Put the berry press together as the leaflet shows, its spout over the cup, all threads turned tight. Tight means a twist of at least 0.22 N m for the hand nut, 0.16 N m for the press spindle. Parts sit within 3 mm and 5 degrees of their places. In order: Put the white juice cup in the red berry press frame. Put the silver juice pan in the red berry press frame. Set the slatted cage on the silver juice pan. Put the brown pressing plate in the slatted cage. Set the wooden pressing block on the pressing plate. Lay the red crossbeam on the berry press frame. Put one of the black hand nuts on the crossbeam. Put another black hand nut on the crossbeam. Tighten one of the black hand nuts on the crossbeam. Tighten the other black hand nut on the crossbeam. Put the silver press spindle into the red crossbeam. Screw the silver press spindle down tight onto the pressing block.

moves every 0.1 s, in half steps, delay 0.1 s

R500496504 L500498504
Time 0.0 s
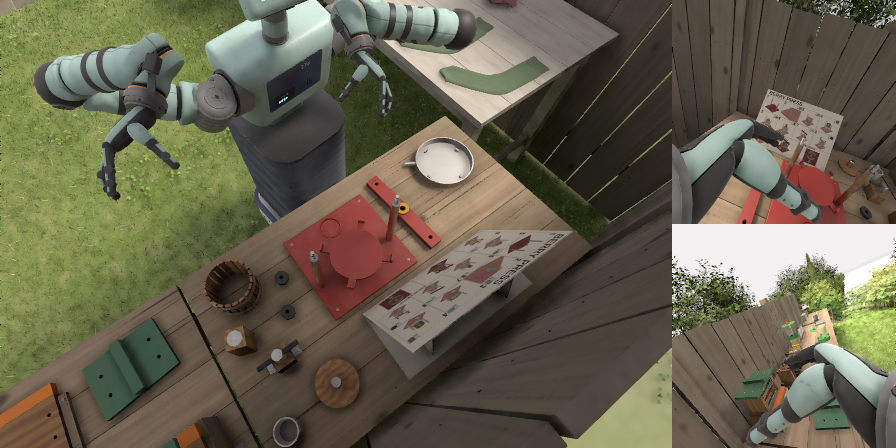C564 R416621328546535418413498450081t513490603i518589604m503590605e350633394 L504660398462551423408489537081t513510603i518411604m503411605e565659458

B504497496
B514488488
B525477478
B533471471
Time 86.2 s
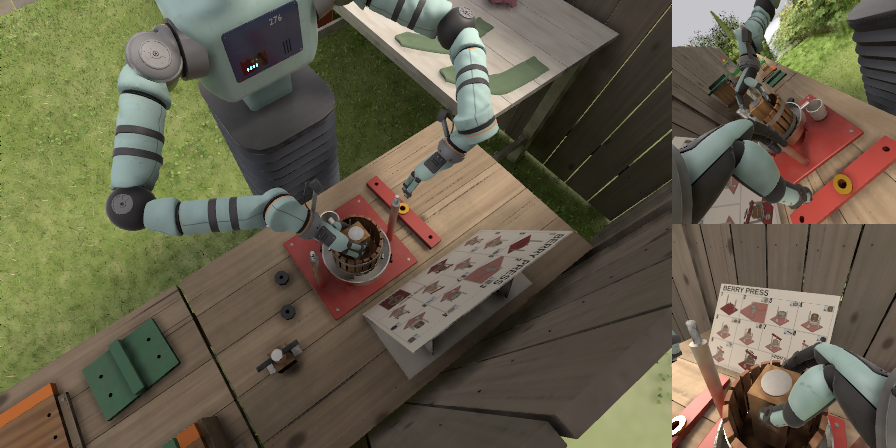C564 R499700335554576537556501417044t512508604i518565605m503565605e388657336 L538701370492599510578500562058t512496605i518425605m503425605e561654451

Rt500499500i500502500m500502500 L498606502
R498494502t500498500i500502500m500503500 L498602502500500500500
R498494502t500495500i500506500m500506500 L498584502
R500490502t501494500i500509500m500508500 L498562502
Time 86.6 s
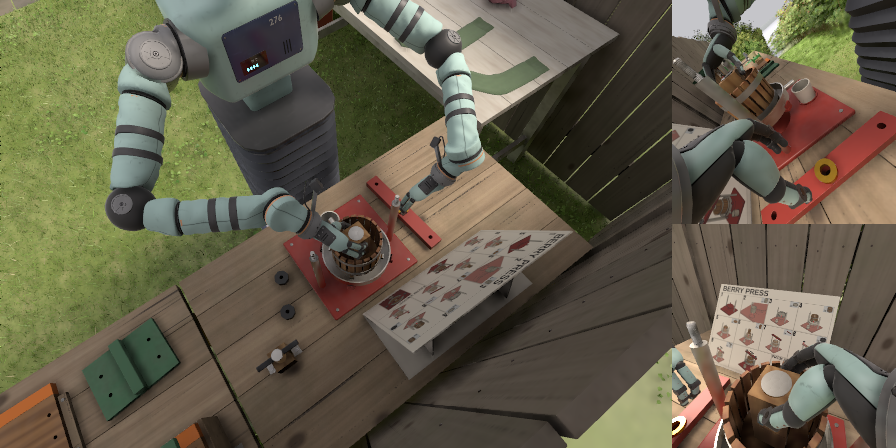C564 R499700335554576537556501417049t512506604i518567605m503568605e388657335 L538724370491599511578500562058t512496605i518425605m503425605e556666449

R498472502t501497500 L498532502
R496454502t501504500i500501500m500499500
R493450505498500502500t500505500i500497500m500498500
R483454510496502504500
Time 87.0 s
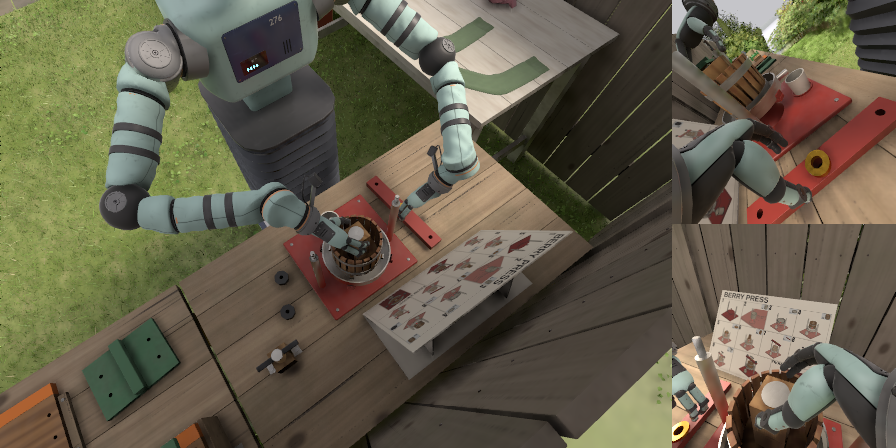C564 R498693335554576537556501417057t513504604i518574605m503573605e388654335 L537731370491599511578500562058t512496605i518425605m503425605e553670448

R460456517493508511500m500499500 L500498502
R436458524490512517500
R422474521486514522500
R413498514485516526500
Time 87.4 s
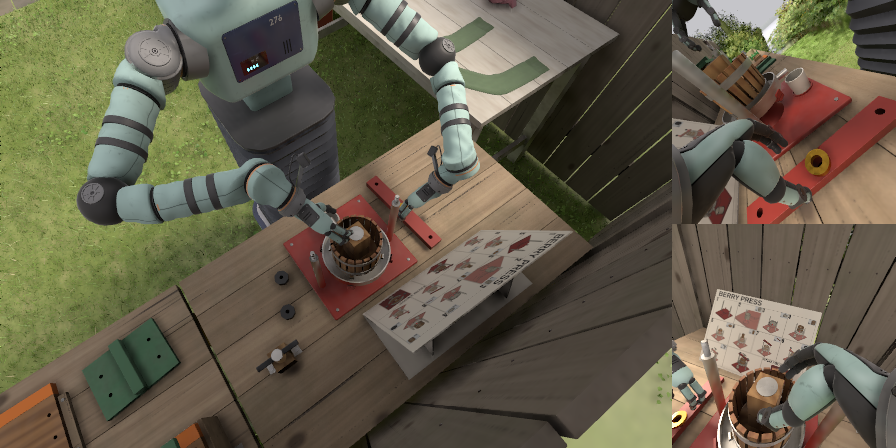C564 R488685338549583528550500413052t513507604i518572605m503572605e382646334 L538731370491599511578500562058t512496605i518425605m503425605e553670448

R412520504487516526500e462472506
R415538498489516527500
R420554489489518527500
R428564484489518527500
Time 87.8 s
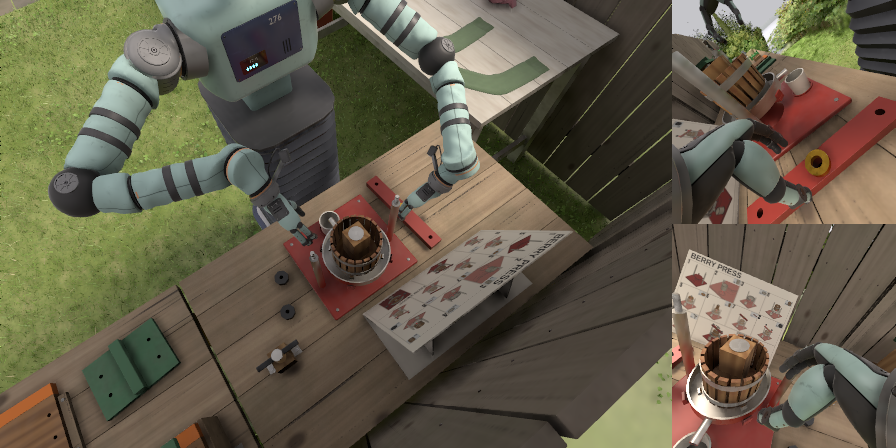C564 R469691338534593514538500408052t513507604i518571605m503572605e373640335 L538731370491599511578500562058t512496605i518425605m503425605e553670448

R439570477491516527500
R448576472493514527500
R456580469493514525500
R462584468493514525500
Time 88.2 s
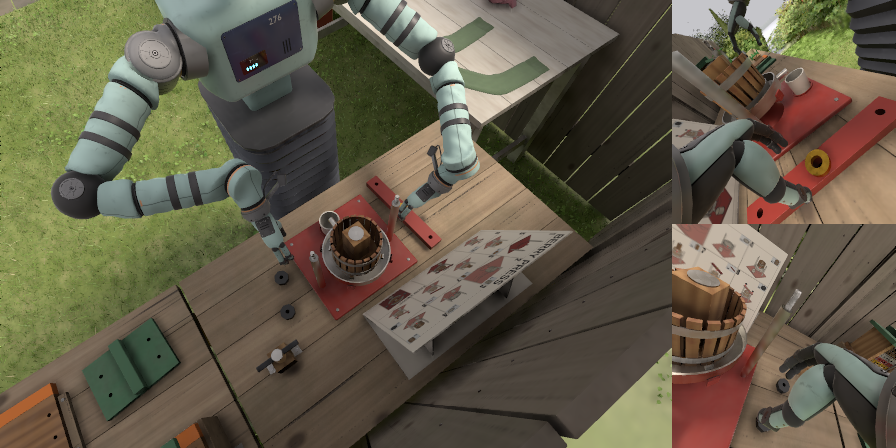C564 R455708332517598505527500404052t513507604i518571605m503572605e371645336 L538731370491599511578500562058t512496605i518425605m503425605e553670448

R466586472494514521500e520538502
R473584475496512517500
R482570484495506513500 L498496502
R489552493497504506500
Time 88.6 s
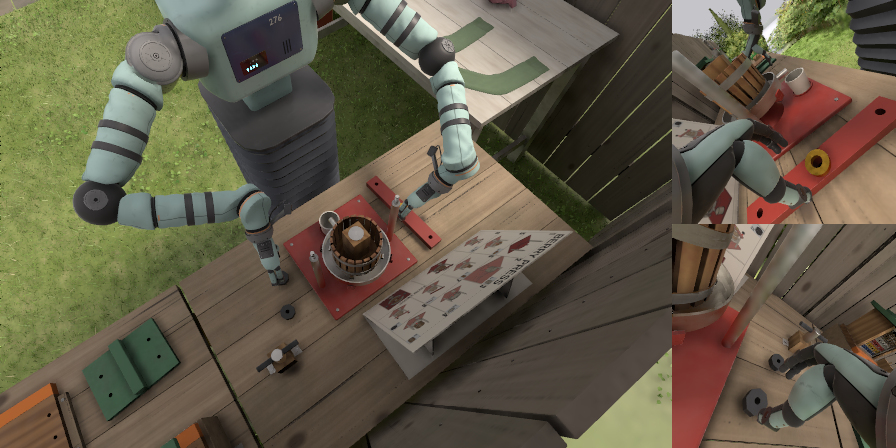C564 R448727325502600501518500402052t513507604i518571605m503572605e374654337 L538731370491599511578500562058t512496605i518425605m503425605e553670448

R494526499498502502500
hold
hold
R500496502500500500500
hold
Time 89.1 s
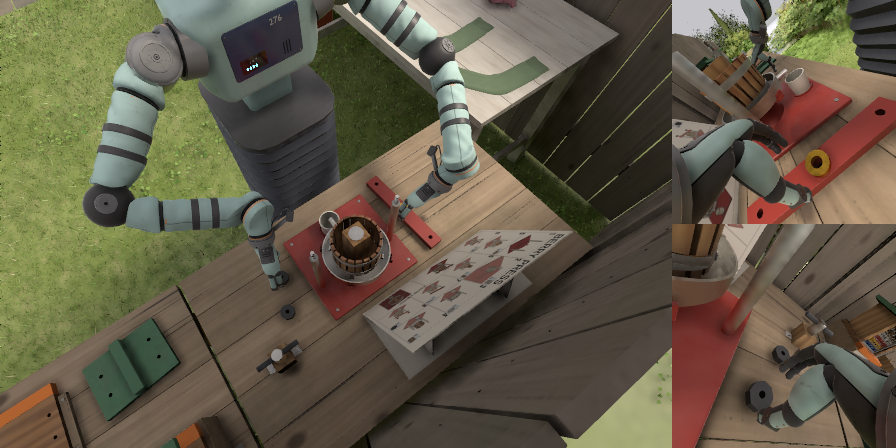C564 R447733325500600500517500401052t513507604i518571605m503572605e375658338 L537731370491599511578500562058t512496605i518425605m503425605e553670448

hold
hold
L498498500
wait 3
L491514513
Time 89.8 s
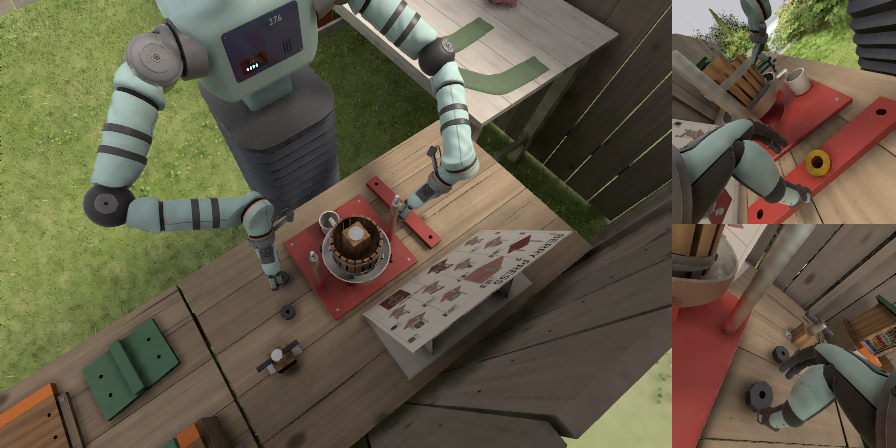C564 R447733325500600500517500401052t513507604i518571605m503572605e375658338 L537731370491599511578500562058t512496605i518425605m503425605e553670448

L482530522
L482538522
L488540518
L491534513
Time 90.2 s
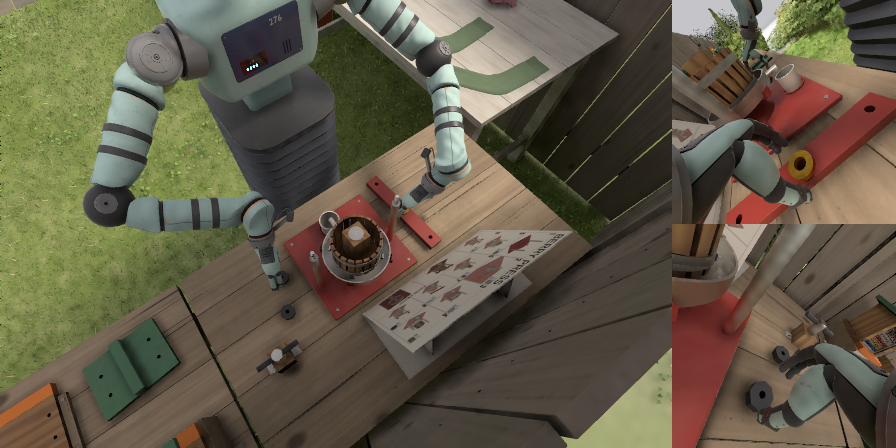C564 R447732325500600500517500401052t513507604i518571605m503572605e375658338 L534738374491599511578500562058t512496605i518425605m503425605e552674450

L493526509
L496512504
hold
hold
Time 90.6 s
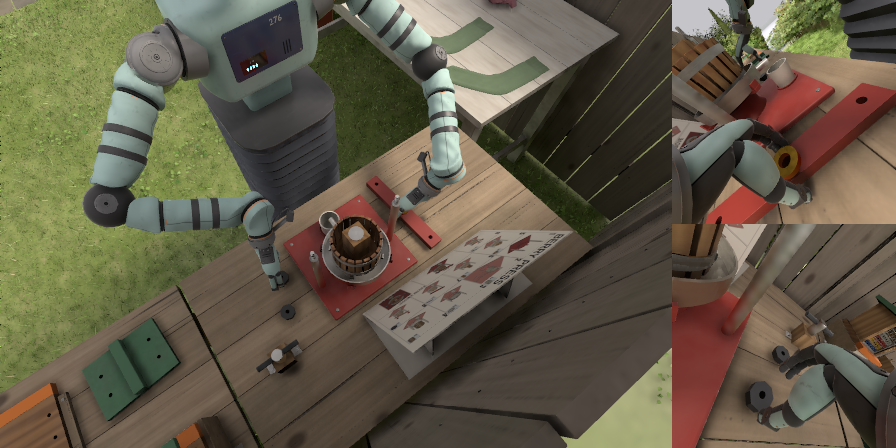C564 R447732325500600500517500401052t513507604i518571605m503572605e375658338 L533743375491599511578500562058t512496605i518425605m503425605e550677451

Lt500497500i500504500m500503500
Lt500495500i500506500m500505500
Li500506500
Lt500495500i500505500m500505500
Lt500496500i500505500m500505500
Lt500496500i500505500m500505500
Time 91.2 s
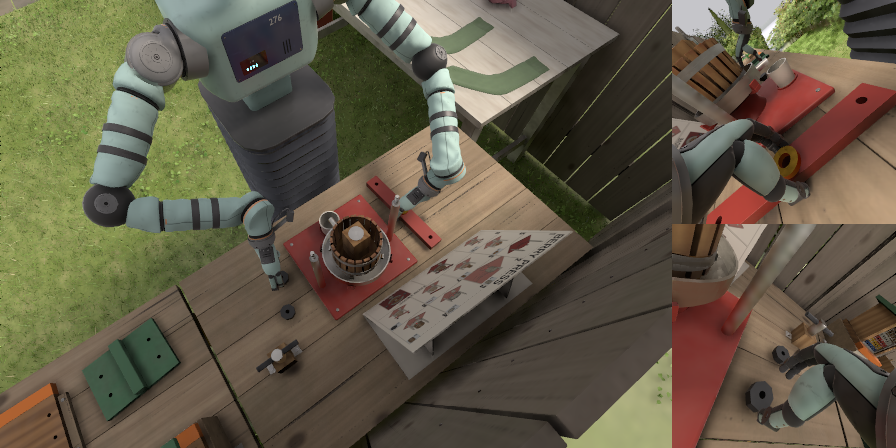C564 R447733325500600500517500401052t513507604i518571605m503572605e375658338 L534743375491599511578500562047t513491605i518432605m503430605e550677451

Lt500496500i500505500m500505500
Lt500496500i500505500m500505500
Lt500496500i500499500m500504500
Lt500497500i500502500m501500500
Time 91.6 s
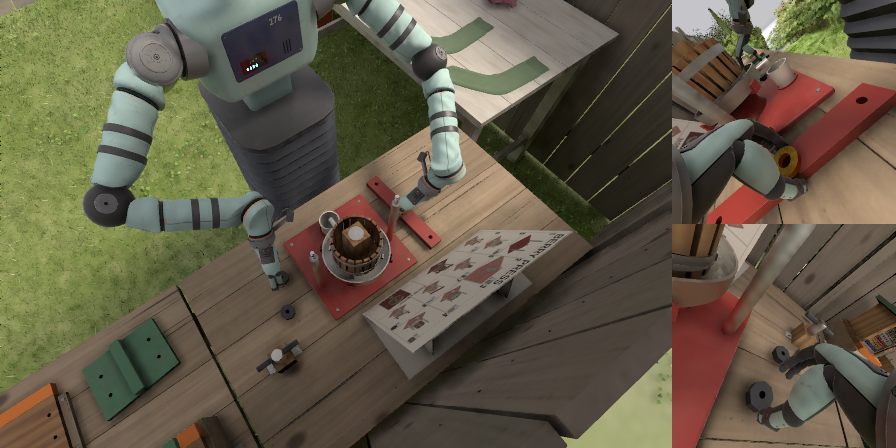C564 R447733325500600500517500401052t513507604i518571605m503572605e375658338 L533743375491599511578500562038t513487605i518437605m503437605e550677451

Lt501490498i500507499m500502499
Lt501482497i500512498m500505499
Lt502480495i500513497m500507498
Lt502479495i499514497m500508498
Li499514497m500508498
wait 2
L498480502
L498460502
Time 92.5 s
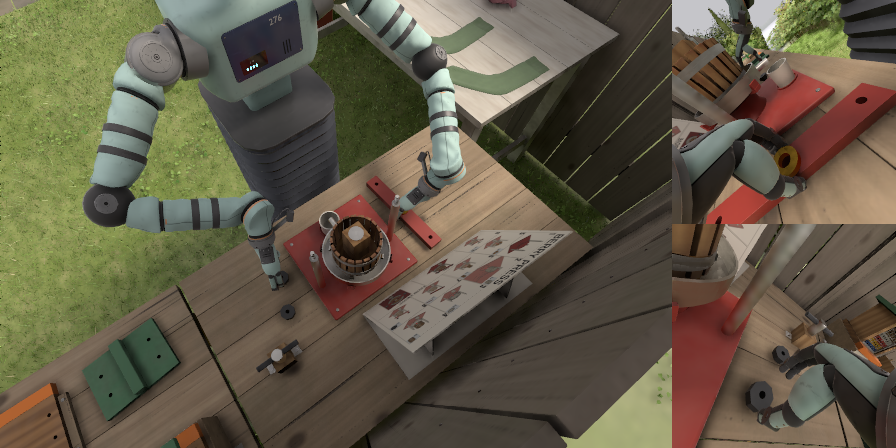C564 R447732325500600500517500401052t513507604i518571605m503572605e375658338 L534743375491599511578500562035t513485604i518438605m503437605e550677451

L498446500500494500500
L496434500500488500500e525468511
L494422499500480500500e530460517
L492414497500474500500e531458521
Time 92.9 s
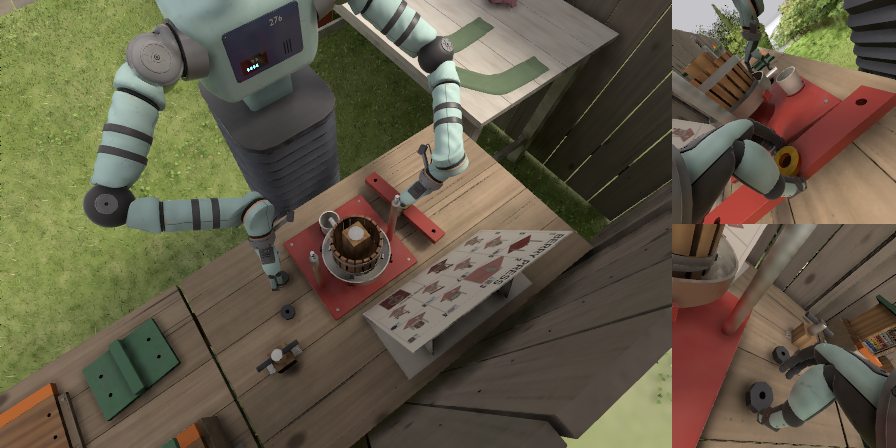C564 R447733325500600500517500401052t513507604i518571605m503572605e375658338 L533734375491599511575500566035t513485604i517438605m503437605e554672454

L491410495500468502500e528456519
L491406495500466502500e526454517
L491406495500466500500e524448513
L489408493500466500500e521446510
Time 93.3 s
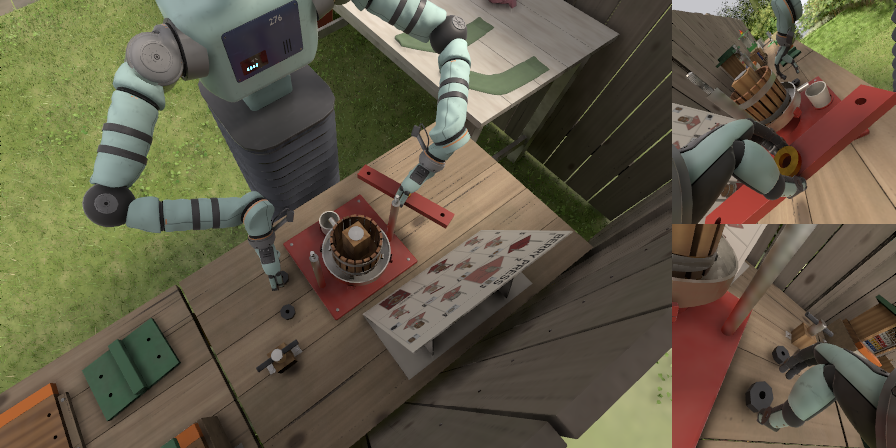C564 R447732325500600500517500401052t513507604i518571605m503572605e375658338 L532715373489599508558500581035t513485604i517438605m503438605e561662459

L485408492500464500500e518448502
L482408488500464502500e513450494
L480410484500466502500e508450485
L477412478500466500500e505448475
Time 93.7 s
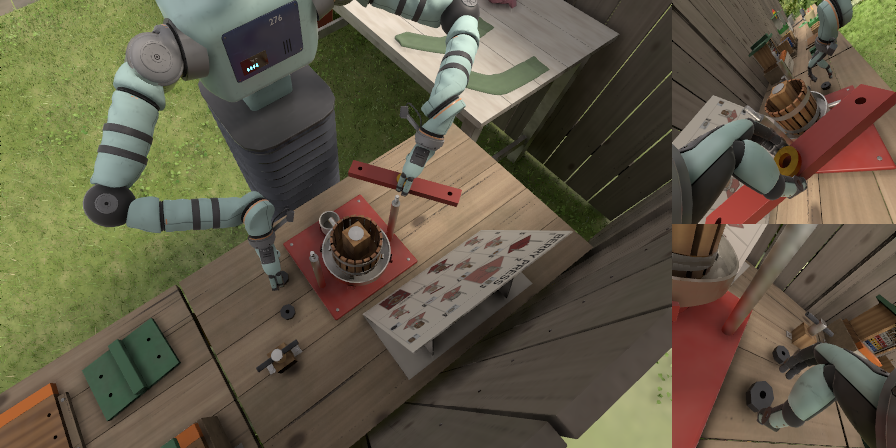C564 R447733325500600500517500401052t513507604i518571605m503572605e375658338 L529696371487599505535499594035t513485604i517438605m503438605e565651460

L468416471500464500500
L464416466500464500500t500479495
L457422457500466500500
L452434451500466502500
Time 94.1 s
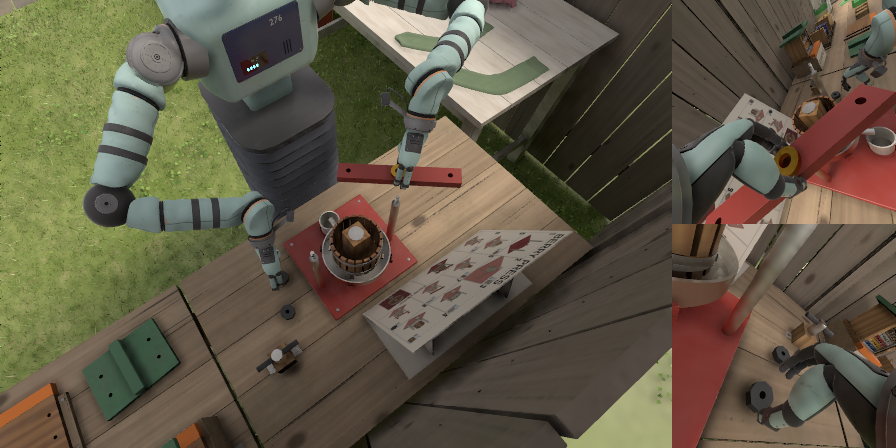C564 R447732325500600500517500401052t513507604i518571605m503572605e375658338 L523678365487599502508499600035t513485604i517438605m503438605e565639453

L452450451500464502500
L454464453500464500500
L456478453498464500500
L458490453498464500500
